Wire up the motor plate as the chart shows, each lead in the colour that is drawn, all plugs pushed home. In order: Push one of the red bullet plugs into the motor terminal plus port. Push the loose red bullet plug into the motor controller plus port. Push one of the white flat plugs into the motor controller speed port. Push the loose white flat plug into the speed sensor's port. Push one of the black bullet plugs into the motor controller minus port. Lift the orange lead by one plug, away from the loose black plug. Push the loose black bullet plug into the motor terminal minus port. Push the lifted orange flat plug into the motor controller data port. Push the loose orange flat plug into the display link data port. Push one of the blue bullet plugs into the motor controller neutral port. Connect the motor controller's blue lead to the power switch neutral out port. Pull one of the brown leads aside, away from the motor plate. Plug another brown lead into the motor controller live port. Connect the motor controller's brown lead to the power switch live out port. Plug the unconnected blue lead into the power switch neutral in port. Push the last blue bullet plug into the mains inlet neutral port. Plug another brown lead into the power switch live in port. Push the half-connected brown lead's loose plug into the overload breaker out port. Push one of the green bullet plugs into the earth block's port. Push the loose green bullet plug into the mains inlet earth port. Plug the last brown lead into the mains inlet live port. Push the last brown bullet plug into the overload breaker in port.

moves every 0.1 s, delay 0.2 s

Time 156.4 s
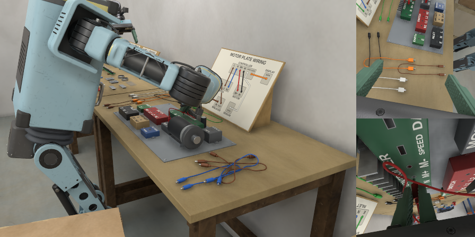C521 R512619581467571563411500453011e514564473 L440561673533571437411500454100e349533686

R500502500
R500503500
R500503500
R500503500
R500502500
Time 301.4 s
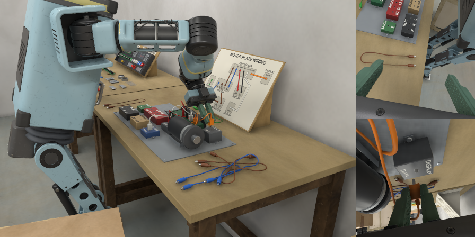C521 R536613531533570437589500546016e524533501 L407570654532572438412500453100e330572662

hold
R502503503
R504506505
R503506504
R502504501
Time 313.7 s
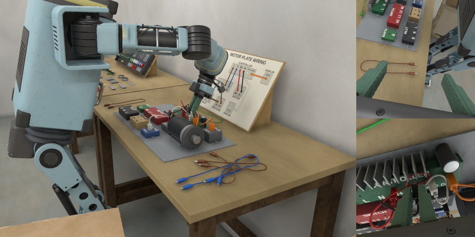C521 R519619574459588478546500411011e521540518 L414570651535565433411500453080e330569664

R492498497498500504500 L555497470475498485469e526520507
R493498497498500504500 L554498470477498486500e531526503
R493500498498500504500 L553500471479498488500e537535497
R495501498 L554502470482497489500
R495503498 L555505470485497491500
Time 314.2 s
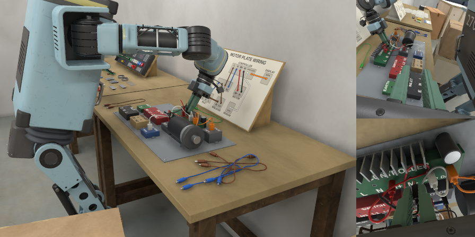C521 R516618573454585476547500411011e521541518 L442569635547522414412500452020e343577668

L555506469491498494500
L555509469496498498500
L554514470501498501500
L552519470506498503500
L549525471510498506500
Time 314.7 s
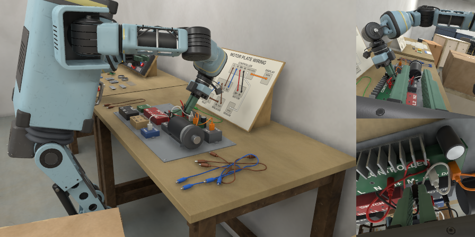C521 R514618572452584475546500411011e521541518 L471572618550496414414500450020e369595663

L546531473513498508500e545501496
L539540476514498508500e539500494
L532547478514498508500
L524550482513498508500
L517549484511499507500
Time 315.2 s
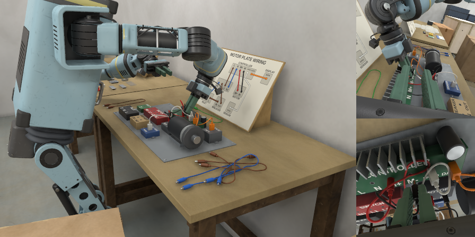C521 R514618572452584475546500411011e521541518 L497587603552517416415500448020e394598661

L513539483507499504500
L512525481
L508512487
L503504495
L500500500500500500500
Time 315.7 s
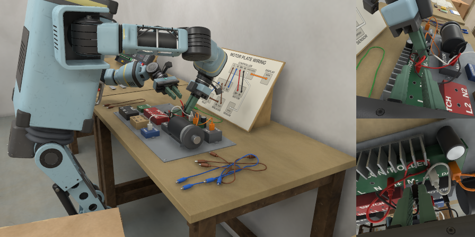C521 R514618572452584475546500411011e521541518 L507609593551534421416500446020e403600654

hold
L500500500
R500500500 L501504497
L502509494
L504510491
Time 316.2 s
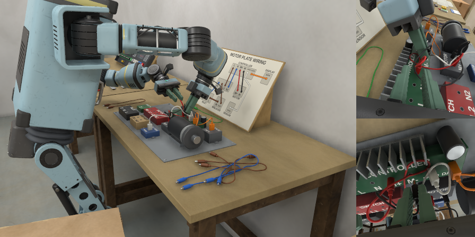C521 R514618572452584475546500411011e521541518 L507610592551534421416500446020e404600653

L506508489
L506505489
L505504490
L503503493
L502502495
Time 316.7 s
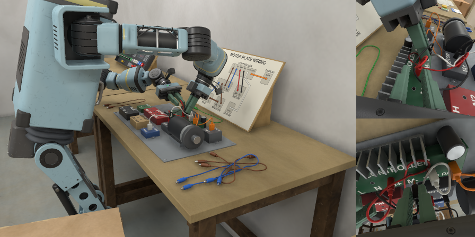C521 R514618572452584475546500411011e521541518 L510614587551534421416500446020e407602649

hold
L501500499
L501500500500500500480
hold
hold
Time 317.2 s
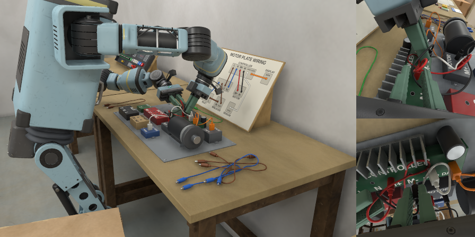C521 R514618572452584475546500411011e521541518 L511615584551534421416500446020e408603648

hold
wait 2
L499500501
L499500504
L499499505
L499499506
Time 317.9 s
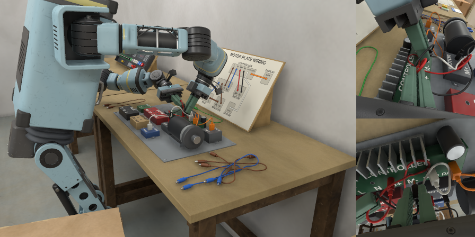C521 R514618572452584475546500411011e521541518 L511615585551534421416500446001e408603648

L499499506
L499500506
L500500506
L500500506
L500499506
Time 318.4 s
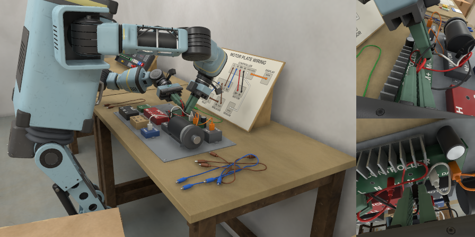C521 R514618572452584475546500411011e521541518 L510615588551534421416500446001e407602649

L500499506
L500499505
hold
hold
hold
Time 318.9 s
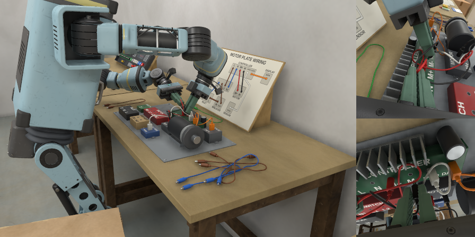C521 R514618572452584475546500411011e521541518 L510614590551534421416500446001e407602650

hold
R502500502499500502500
R503501504498500504500
R504502505498500503500
R504502505
hold
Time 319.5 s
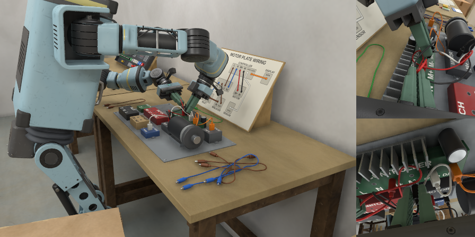C521 R515618573449582473546500411011e520543520 L510614590551534421416500446001e407601650

L500500500
hold
hold
R501501501498500503500
R501502501497500505500
R500503501
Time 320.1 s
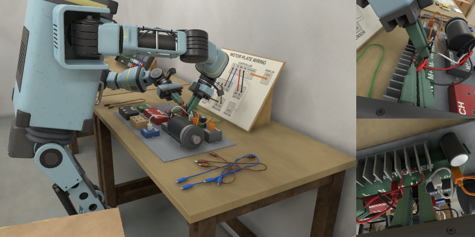C521 R516619574449582473546500411011e519544522 L510614590551534421416500446001e407602650

R501503500500500501500
R500503500
R500503500
R500503500
R500504500
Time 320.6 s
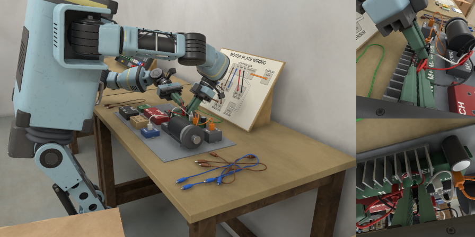C521 R516620574445578471546500411011e518547526 L510614590551534421416500446001e407601650

hold
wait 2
R500503500
R500505500
R500508500
R500509500
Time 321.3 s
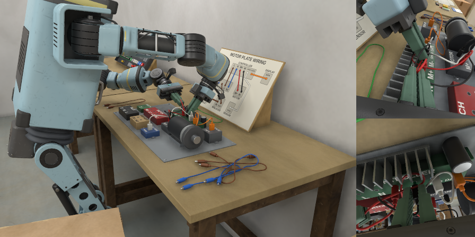C521 R516621574444578471547500411011e517547526 L510614590551534421416500446001e407602650

R500511500
R500512500
R500511500
R500513500
R500515499
